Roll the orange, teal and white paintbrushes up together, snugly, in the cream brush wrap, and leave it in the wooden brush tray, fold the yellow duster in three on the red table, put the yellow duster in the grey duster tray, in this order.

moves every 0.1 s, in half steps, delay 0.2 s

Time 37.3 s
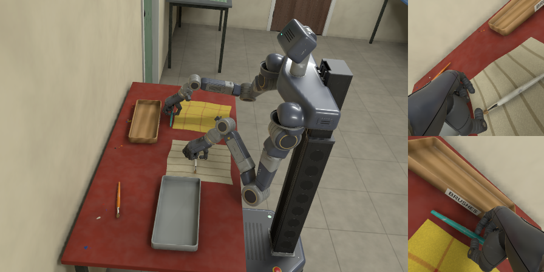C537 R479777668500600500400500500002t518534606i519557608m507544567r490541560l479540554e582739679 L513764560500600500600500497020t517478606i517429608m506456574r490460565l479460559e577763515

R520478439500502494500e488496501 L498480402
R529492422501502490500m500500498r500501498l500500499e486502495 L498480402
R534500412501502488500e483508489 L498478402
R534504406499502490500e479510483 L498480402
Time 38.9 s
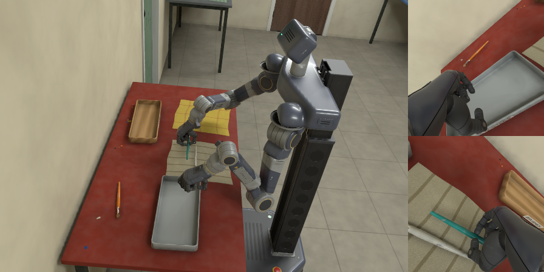C537 R505773599527596499404527505002t518534606i519557608m507544563r490543556l478541551e556742661 L511752502500600500600500496020t517478606i517429608m506456574r490460565l479460559e580763507

R517526459
R509520481
R502510494
hold
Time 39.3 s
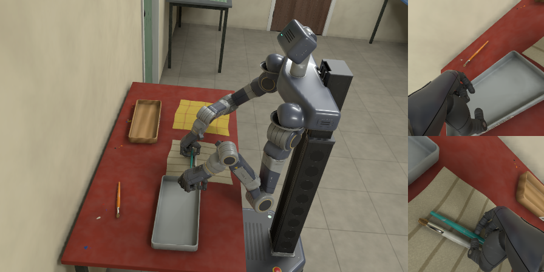C537 R510779584529596498405530506002t518534606i519557608m507544563r490543556l478541551e552745652 L511752502500600500600500496020t517478606i517429608m506456574r490460565l479460559e580763507

R502500502
hold
hold
hold
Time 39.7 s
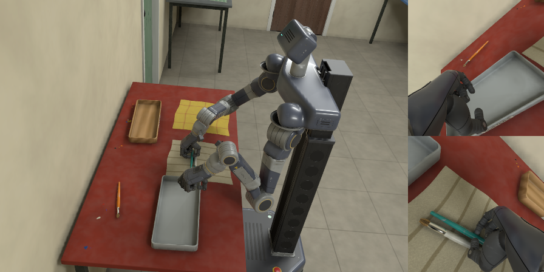C537 R510780584529596498405529506002t518534606i519557608m507544563r490543556l478541551e553745652 L511752503500600500600500496020t517478606i517429608m506456574r490460565l479460559e580763507

hold
hold
R502500502t500506498i501492496m500501499l500501499 L502498502
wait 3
Rt500503499i501496498 L488502501
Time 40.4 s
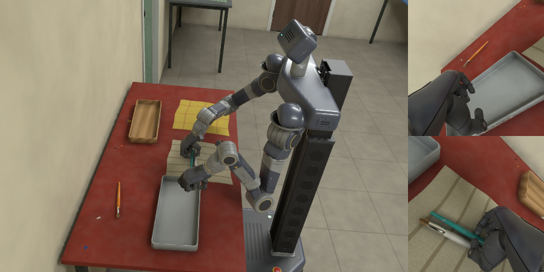C537 R510780584529596498405529506003t518534606i519557609m507545562r490543556l478542551e553745652 L511752503500600500600500496020t517478606i517429608m506456574r490460565l479460559e580763507

Rt500500499i501500500 L470508502500498500500
Rt500498500i500502500 L446514504500496500500
Rt500497501i499503500 L427520507500494500500
Rt500495502i499504500 L415522507500494500500
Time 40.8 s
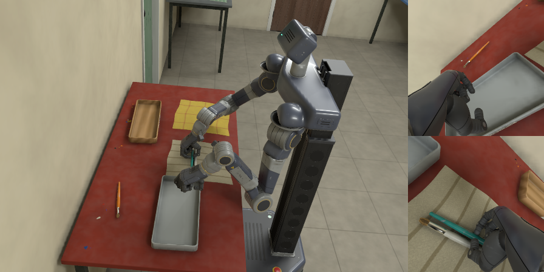C537 R510780584529596498405529506003t518534607i519557609m507545562r490543556l478542551e553745652 L508752503500600500600500497020t517478606i517429608m506456574r490460565l479460559e579762506

R502496500t500493500i499509499m500499503r500499502l500499502 L411524508500494502500
R502490500t499490500i498512499m500498507r500497503 L409524508500492502500e459482481
R502480500t499494500m500498507r500498506l501498505 L409524508500492502500
R502468500t499497499m500499507r500499504l501497504 L409524506500494502500
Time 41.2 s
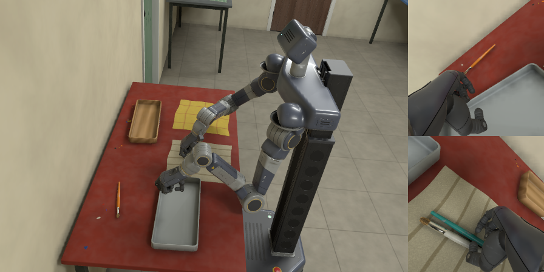C537 R510780584529596498405529506013t518527607i518565608m507545564r490542557l478542552e553745652 L487758505501600500600499502020t517478606i517429608m506456574r490460565l479460559e570760503

R502458502m500500505l501499505 L409524508500494502500
R502454502r500500502l500500504 L409522508500494502500
R502454500m500501502r500500502e474478496 L409522508500494502500
R502468500r500500502 L407524506500492504500
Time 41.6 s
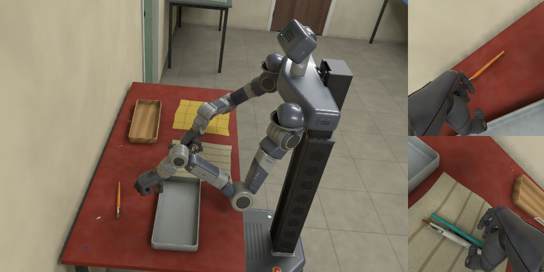C537 R510774584529596498405529506021t517522606i517572608m507543572r490540562l479539556e550743652 L469763506501600500600499506020t517478606i517429608m506456574r490460565l479460559e559754500

R502482500r500500502 L409524506500492504500
Rr500500502 L419526507500494502500
L431528506500494502500
L454524503
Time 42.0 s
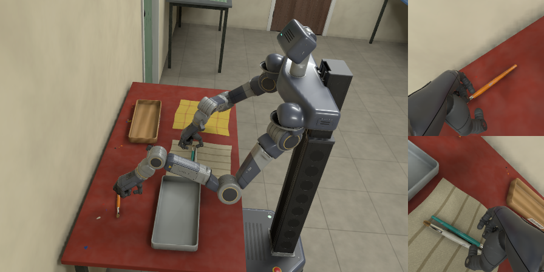C537 R510766584529596498405529506021t517522606i517572608m507544574r490540565l478540559e547740651 L446770508501600500599499512020t517478606i517429608m506456574r490460565l479460559e546746501

L476518502
L492510501
hold
hold
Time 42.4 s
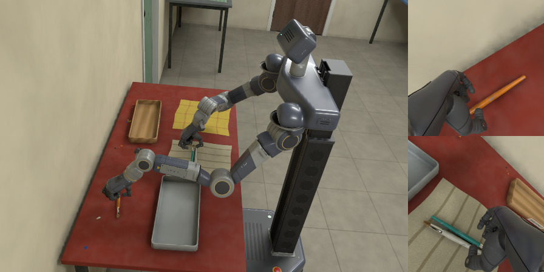C537 R510766584529596498405529506021t517522606i517572608m507544574r490540566l478540559e547740651 L437775508500600500599500514020t517478606i517429608m506456574r490460565l479460559e539740503

hold
L502500502
L502502506500498500500
L503502510
R502498502 L505502512500498500500
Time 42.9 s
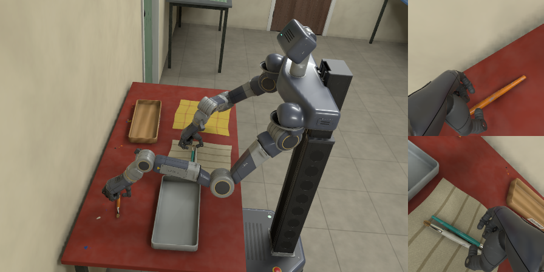C537 R510766584529596498405529506021t517522606i517572608m507544574r490540566l478540559e547740651 L437775508500600500599500514020t517478606i517429608m506456574r490460565l479460559e539740503

L505502510
L503502508
hold
hold
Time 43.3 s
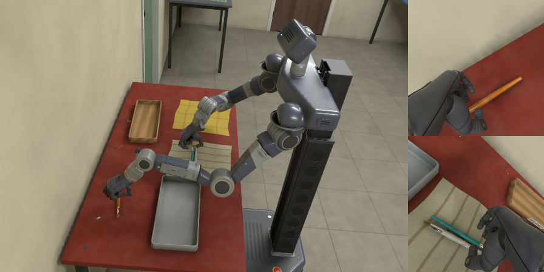C537 R510766584529596498405529506021t517522606i517572608m507544574r490540566l478540559e547740651 L437776510500600500599500516020t517478606i517429608m506456574r490460565l479460559e539741504

hold
L502504500t500495500i500505500
L502512500
L504522500i500505500
L504526500t500498500i501505500
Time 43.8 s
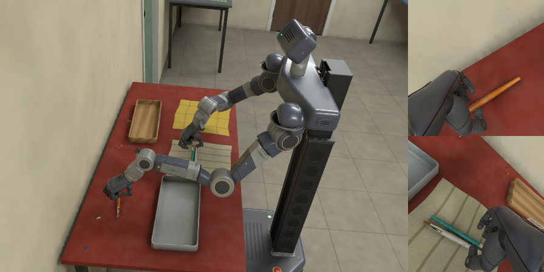C537 R510766584529596498405529506021t517522606i517572608m507544574r490540566l478540559e547740651 L437777511500600500599500516019t517477606i517430608m506456574r490460565l479460559e539741504

L502520500i501505500
L502512500t501498500i501505500
L502506500t500497500i500505500
Lt500496500i500505500
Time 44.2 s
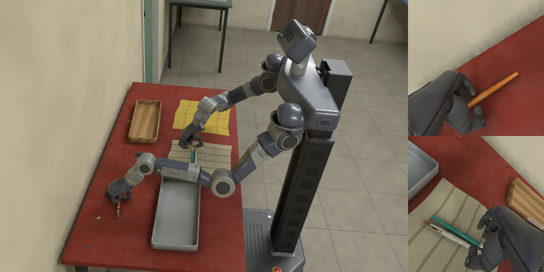C537 R510766584529596498405529506021t517522606i517572608m507544574r490540566l478540559e547740651 L437782511500600500599500515011t517472606i518436608m506456574r490460565l479460559e540742505

Lt500496500i501505500
Lt500496500i501505500
Lt500500499i500502499
Lt500498498i500504497m500500498r500499499l500500499
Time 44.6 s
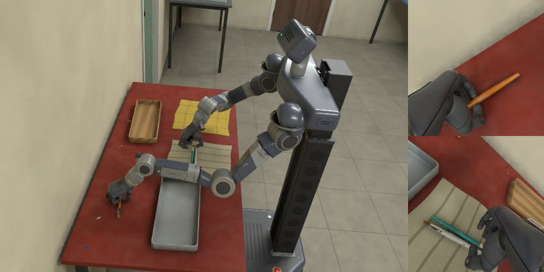C537 R510766584529596498405529506021t517522606i517572608m507544574r490540566l478540559e547740651 L437783511500600500599500515005t517469607i518441608m506456574r490460565l479460559e540742505

Lt501495497i501505496m500500497r500500497l501500497
Lm500500497
Lt500494497i501506497m500500497r500500497
Lm500500497r500500497l500500498
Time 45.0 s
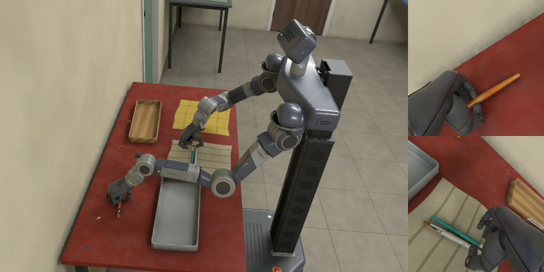C537 R510766584529596498405529506021t517522606i517572608m507544574r490540566l478540559e547740651 L437783511500600500599500516003t518468606i518443607m506456572r490460564l479460558e541742505

Lm500500497l500500498
Lm500500497r500500497l500500498
R502498502 Lm500500497l500499498
R503496516500500502500 L502494500m500500497r499499497l500499498
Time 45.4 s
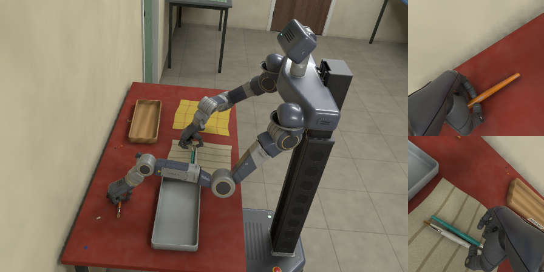C537 R510766584529596498405529506021t517522606i517572608m507544574r490540566l478540559e547740651 L437783511500600500599500515002t518467606i518442608m506456568r491460560l479460555e541742505

R504492534502500504500 L504488504
R504484560501500508500 L511474515i501507497m500500497l500499498
R507478585499498512500e552504562 L522462530500502498500
R508476599499498512500e566502568 L539456551500504494500m500499498r500499499
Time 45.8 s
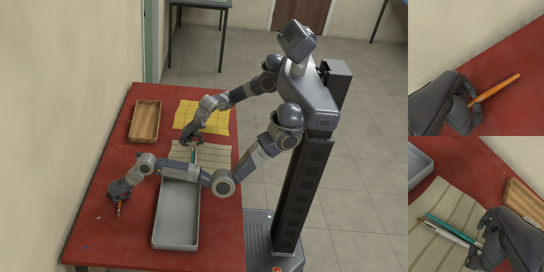C537 R510765590527596499404527506021t517522606i517572608m507544574r490540566l478540559e549741654 L438781511500600500599500516002t518466606i518442608m506456565r490459557l478459552e541742505

R509474603501498514500e574502565 L550458567501504490500
R507474603501498514500e580502557 L557466576501506488500e501504512
R507476603501500512500e587500550 L561474582501508486500t501496498r500498499
R507474603501500514500e589498542 L561478584501510484500
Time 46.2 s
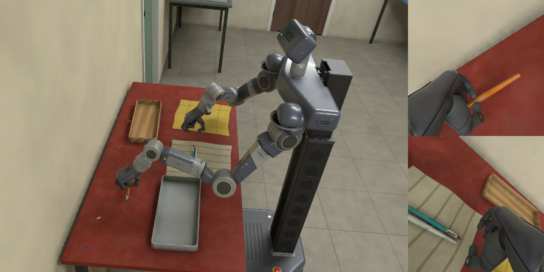C537 R511760611517599499402517504021t517522606i517572608m507544574r490540566l478540559e563742668 L446773523505600500599495513002t518466606i518443608m506455562r490458556l478459551e542744507

R507474603501498514500 L563478584501510482500
R507476601503498512500 L563478582501510482500
R506478591501500512500 L561478582501510484500
R506484569501500510500 L559480580501508484500
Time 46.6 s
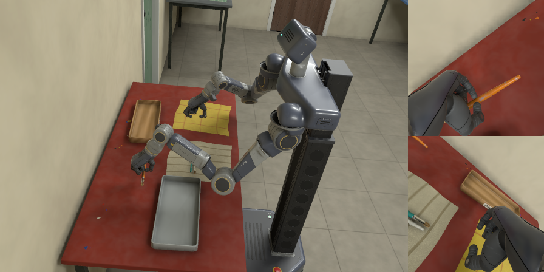C537 R512754634506600499400506503021t517522606i517572608m507544574r490540566l478540559e583742677 L461768542517599500598483506002t518466606i518443608m506455562r490457556l478459551e542745511

R503490542502500506500e534494504 L553480574503508486500
R503494518e514492505 L541484555503506490500
R502498504e502498502 L526490534501504492500
Re498500502 L513496515
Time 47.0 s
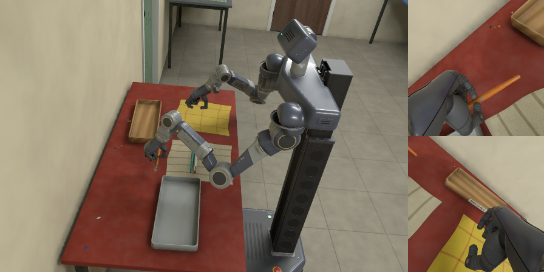C537 R512751648500600500400500503021t517522606i517572608m507544574r490540566l478540559e596742679 L473763559527596500596473499002t518466606i518443608m506455562r490457556l478459551e541744518

hold
hold
hold
hold
R502498496
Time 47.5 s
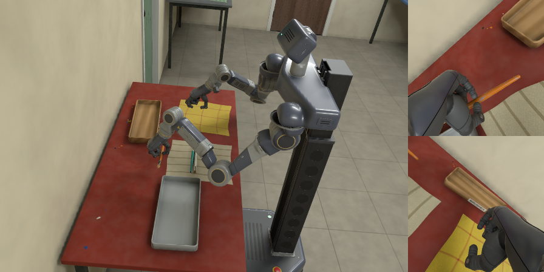C537 R512752648500600500400500503021t517522606i517572608m507544574r490540566l478540559e597741679 L475763562530596499596470498002t518466606i518443608m506455562r490457556l478459551e540743520

L502500496
hold
R502498498 L500498496
hold
L502498498
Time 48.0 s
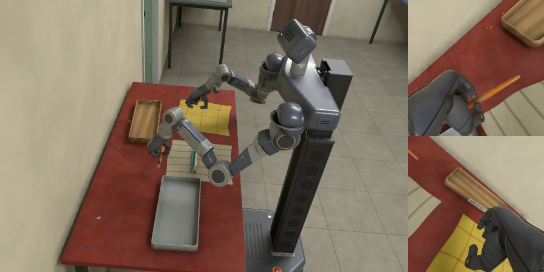C537 R512751648500600500400500503021t517522606i517572608m507544574r490540566l478540559e597741679 L475763562530596499596470498002t518466606i518443608m506455562r490457556l478459551e540744520

B497498500
B488491500
B475483500
B464475500
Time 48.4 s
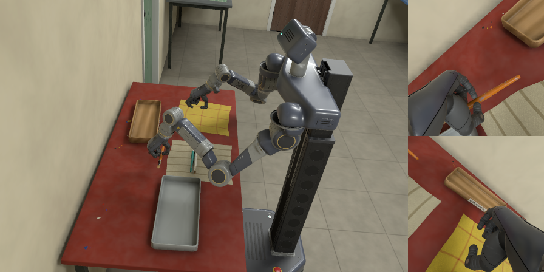C537 R513752648501600500400501503021t517522606i517572608m507544574r490540566l478540559e597741679 L476763562530595499595470498002t518466606i518443608m506455562r490457556l478459551e540743520

B457471500
B456470500
B459472500
Lt499496498 B467477500
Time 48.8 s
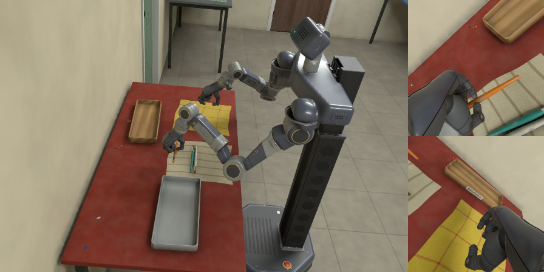C537 R528751657500600500400500503021t517522606i517572608m507544574r490540566l478540559e612741689 L491763571529596499596471498002t518466606i518443608m506455562r490457556l478459551e555744529

B478485500
B491494500
hold
hold
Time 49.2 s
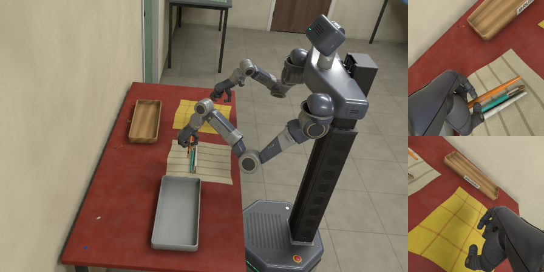C537 R544751668500600500400500503021t517522606i517572608m507544574r490540566l478540559e627741699 L507762582529596499596471498002t518466606i518443608m506455562r490457556l478459551e570743539

hold
hold
hold
hold
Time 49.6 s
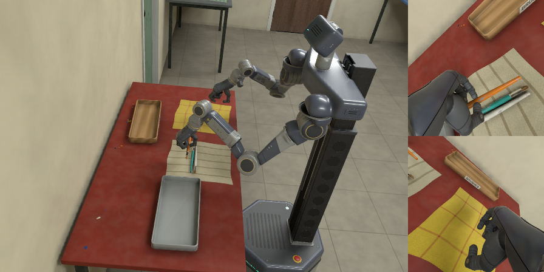C537 R542752667501600500400501503021t517522606i517572608m507544574r490540566l478540559e627741699 L505763581530595499595470498002t518466606i518443608m506455562r490457556l478459551e570743539

hold
hold
hold
L502512498
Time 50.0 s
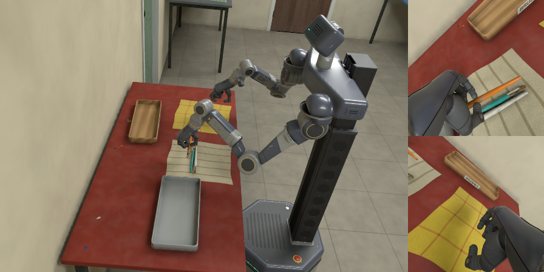C537 R543751667500600500400500503021t517522606i517572608m507544574r490540566l478540559e627741699 L506763581530596499596470498002t518466606i518443608m506455562r490457556l478459551e571743539

L502528498
L500550498
L498562498
L500560498
